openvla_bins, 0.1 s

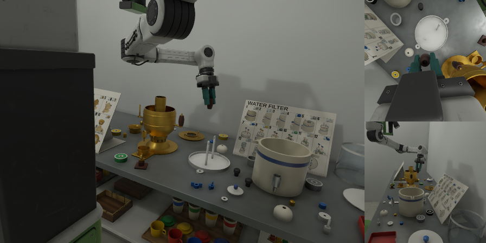R 129 -91 1064, 11 99 0, -84 9 -54, 25. Base. Camera 469, 9 -96 -28

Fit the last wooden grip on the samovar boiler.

111 120 131 128 128 128 0 128 128 128
